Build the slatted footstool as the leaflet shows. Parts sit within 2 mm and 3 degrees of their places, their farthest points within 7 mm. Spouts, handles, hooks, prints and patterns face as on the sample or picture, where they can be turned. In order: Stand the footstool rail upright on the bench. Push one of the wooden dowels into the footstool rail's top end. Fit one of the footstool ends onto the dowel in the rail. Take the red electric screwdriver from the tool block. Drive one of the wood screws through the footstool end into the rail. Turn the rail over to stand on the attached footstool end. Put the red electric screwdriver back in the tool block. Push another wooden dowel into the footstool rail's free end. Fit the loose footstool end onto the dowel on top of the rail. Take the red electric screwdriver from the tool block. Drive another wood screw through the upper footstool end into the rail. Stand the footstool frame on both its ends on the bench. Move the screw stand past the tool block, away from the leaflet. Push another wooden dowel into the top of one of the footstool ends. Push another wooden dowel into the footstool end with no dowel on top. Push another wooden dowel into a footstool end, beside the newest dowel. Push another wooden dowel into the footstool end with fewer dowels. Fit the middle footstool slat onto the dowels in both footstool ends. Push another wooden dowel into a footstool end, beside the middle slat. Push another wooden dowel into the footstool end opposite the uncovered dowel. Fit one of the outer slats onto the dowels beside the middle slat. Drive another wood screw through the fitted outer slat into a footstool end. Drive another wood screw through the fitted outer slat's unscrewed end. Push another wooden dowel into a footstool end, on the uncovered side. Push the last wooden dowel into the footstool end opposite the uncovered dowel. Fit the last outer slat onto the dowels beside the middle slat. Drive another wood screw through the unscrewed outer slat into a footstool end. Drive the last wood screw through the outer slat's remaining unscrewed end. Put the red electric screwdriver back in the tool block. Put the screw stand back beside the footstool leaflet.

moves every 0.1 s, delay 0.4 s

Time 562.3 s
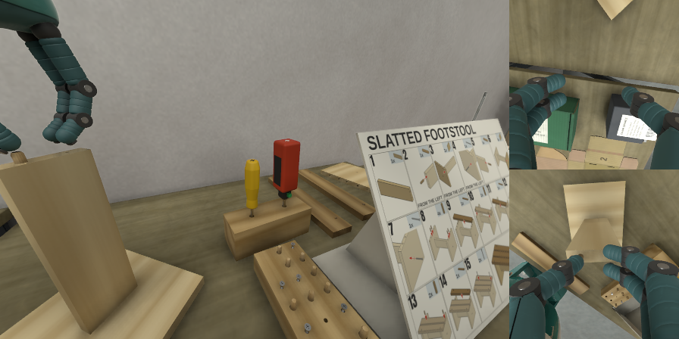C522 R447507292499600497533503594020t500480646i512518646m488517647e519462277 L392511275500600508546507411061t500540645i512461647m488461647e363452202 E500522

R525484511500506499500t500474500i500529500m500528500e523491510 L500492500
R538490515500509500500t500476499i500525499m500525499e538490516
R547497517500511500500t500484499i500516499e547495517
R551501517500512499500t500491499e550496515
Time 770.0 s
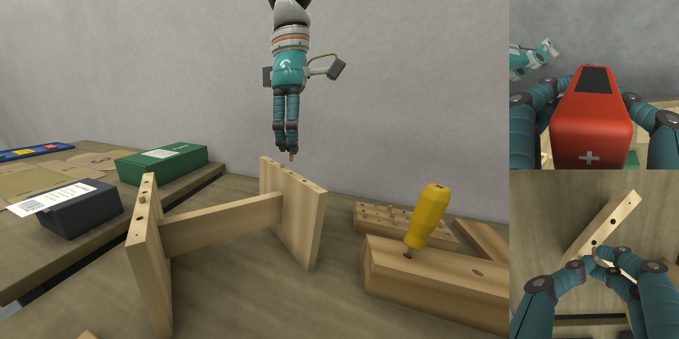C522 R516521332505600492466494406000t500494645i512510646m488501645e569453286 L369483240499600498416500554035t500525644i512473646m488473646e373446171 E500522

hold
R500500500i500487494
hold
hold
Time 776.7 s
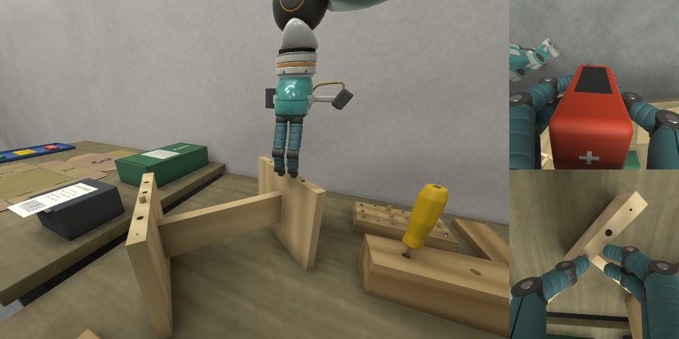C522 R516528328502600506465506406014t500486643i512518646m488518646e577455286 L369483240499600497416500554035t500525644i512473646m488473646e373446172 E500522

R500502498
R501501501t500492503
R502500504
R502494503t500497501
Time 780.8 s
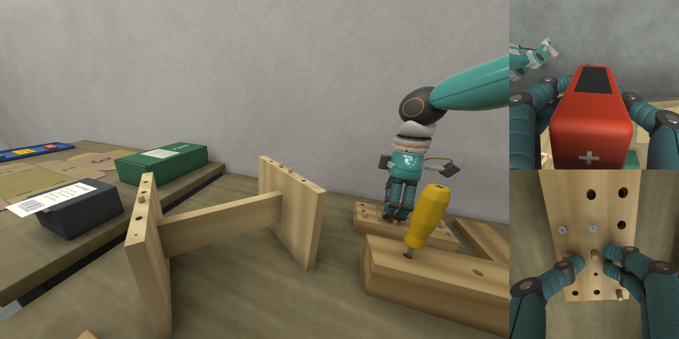C522 R581562341501600500458500409019t500481646i512518646m488517646e604475275 L369482240499600498416500554035t500525644i512473646m488473646e373446171 E500522

R500501500t500505500i500495500m500495500
R500501500501500501500
Rt500505500i500495500
Rt500505500i500495500m500495500
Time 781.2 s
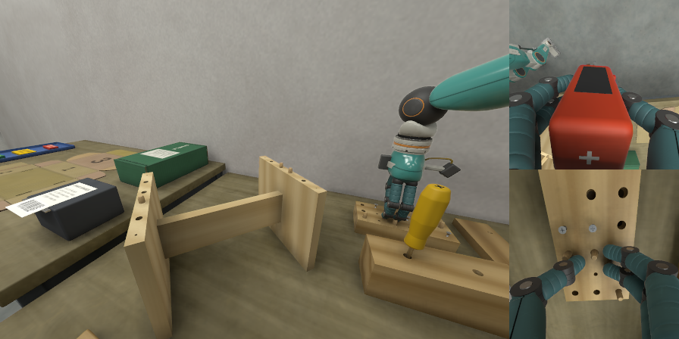C522 R581562341500600500458500409019t500481646i512518646m488517646e604475275 L369482240499600498416500554035t500525644i512473646m488473646e373446171 E500522

Rt500505500i500495500m500495500
Rt500505500i500495500m500495500
Rt500505500i500495500m500495500
Rt500501500i500499500m500495500
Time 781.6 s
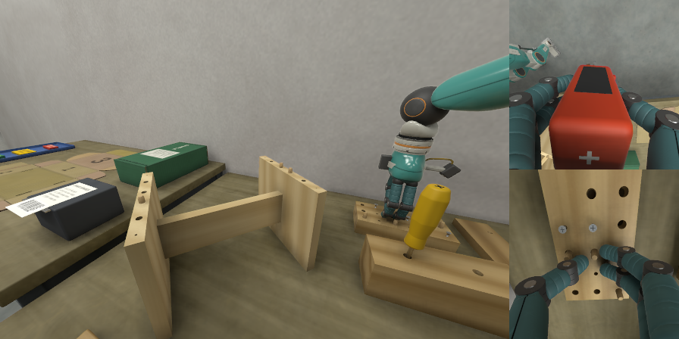C522 R581562341500600501458500409010t500486646i512513647m488513646e604475275 L369482240499600498416500554035t500525644i512473646m488473646e373446171 E500522

Rt500504498i500496498m500498499
Rt500509495i500492496m500495497
Rt500513493i500489495m500493496
hold
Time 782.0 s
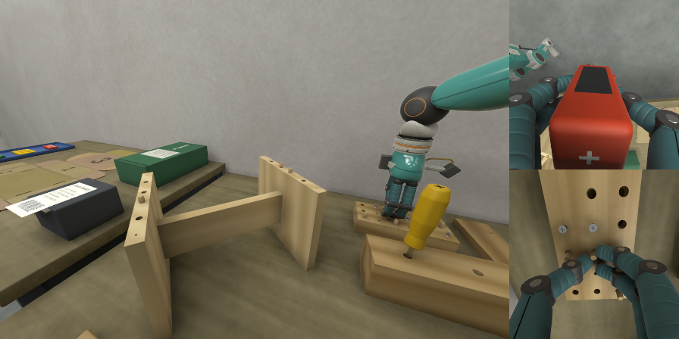C522 R581562341500600501458501409001t500490646i512510647m488508647e604475275 L369483240499600498416500554035t500525644i512473646m488473646e373446171 E500522

Rt500510495i500489495
Rt500510496
Ri500488495
hold
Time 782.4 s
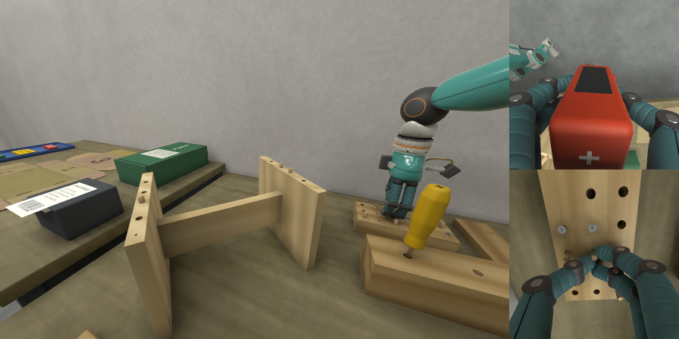C522 R581562341500600501458500409000t500493644i512509647m488503645e604475275 L369483240499600497416500554035t500525644i512473646m488473646e373446171 E500522

hold
R500496500
R500491500
R500483501
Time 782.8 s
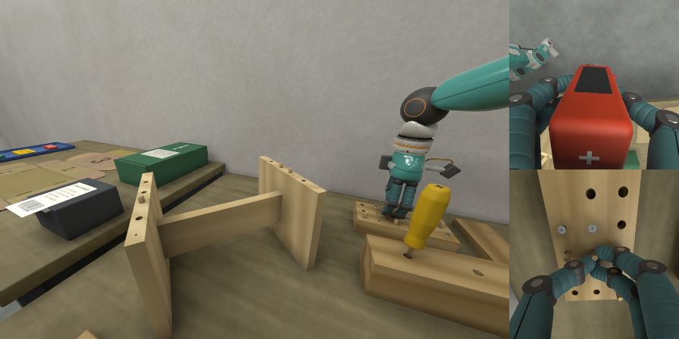C522 R581562341500600500458500409000t500493644i512509646m488502644e604475275 L369482240499600498416500554035t500525644i512473646m488473646e373446171 E500522

R497476500
R488469497499499500500
R479464495e499477501
R470462494
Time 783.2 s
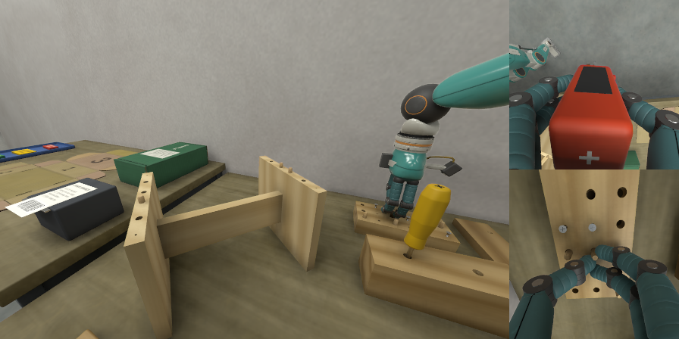C522 R581560341500600501458500409000t500493645i512509647m488502644e605474274 L369482240499600498416500554035t500525644i512473646m488473646e373446171 E500522

R464463492499499500500
R461463491
R460464492499499500500
R460464492e484480506
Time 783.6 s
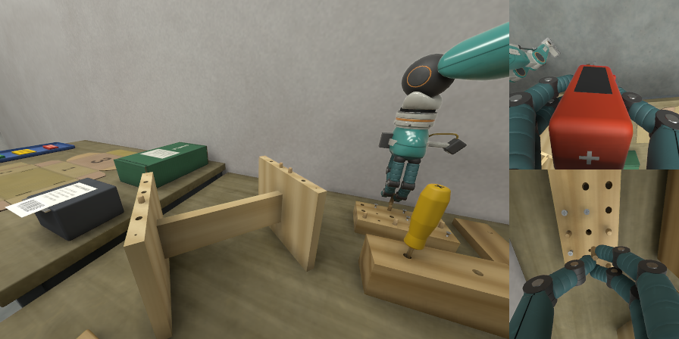C522 R576548340500600500459500409000t500493645i512509647m488502644e606467274 L369482240499600498416500554035t500525644i512473646m488473646e373446171 E500522

R460464492499499500500e482479507
R461463491499499500500e481481506
R460466491e479484507
R456470491499499501500e475485508
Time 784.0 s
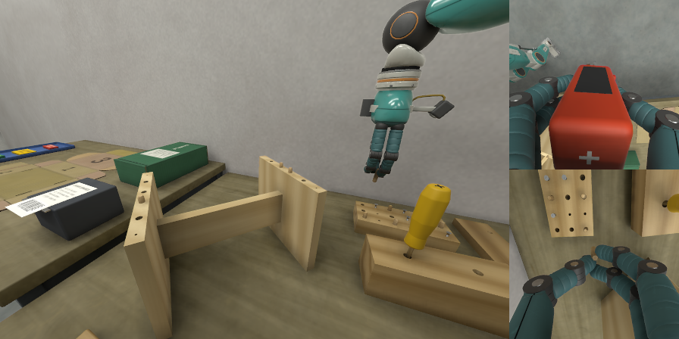C522 R560531336500600499460500408000t500493645i512509647m488502644e602458276 L369482240499600498416500554035t500525644i512473646m488473646e373446171 E500522

R452481489e470491510
R449488489499499500500e467494510
R448495489t500509496i500487494e464497510
R447502488499499500500e463501510
